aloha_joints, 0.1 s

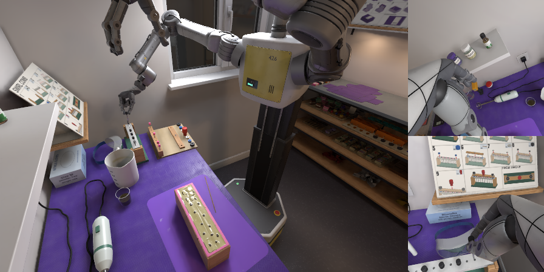R joints 90 97 -118 105 -146 18 -52, 597 -504 202, 40 42 -81, 75 -66 3, 0, tips 17 38 134, 17 62 136, 7 48 69, -11 46 61. L joints 110 38 -62 88 78 -98 72, 676 -6 606, 0 0 -100, -100 0 0, 104, tips 9 10 133, 25 -112 135, 6 -113 135, -11 -113 131. Torso joints 881. Base. Camera 893 461 687, -54 -61 -58, -74 67 -1
[1.925, 0.666, -1.082, 1.537, 1.365, -1.709, 1.255, 1.00, 0.009, 0.010, 0.133, 0.025, -0.112, 0.135, 0.006, -0.113, 0.135, -0.011, -0.113, 0.131, 1.563, 1.701, -2.053, 1.831, -2.547, 0.321, -0.910, 0.00, 0.017, 0.038, 0.134, 0.017, 0.062, 0.136, 0.007, 0.048, 0.069, -0.011, 0.046, 0.061, 0.881, 0.000, 0.000, 0.000]

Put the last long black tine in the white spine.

[1.925, 0.667, -1.082, 1.539, 1.366, -1.710, 1.256, 1.00, 0.009, 0.010, 0.133, 0.025, -0.112, 0.135, 0.006, -0.113, 0.135, -0.011, -0.113, 0.131, 1.560, 1.696, -2.050, 1.821, -2.547, 0.321, -0.909, 0.00, 0.018, 0.044, 0.132, 0.018, 0.057, 0.135, 0.007, 0.047, 0.071, -0.011, 0.045, 0.064, 0.881, 0.000, 0.000, 0.000]
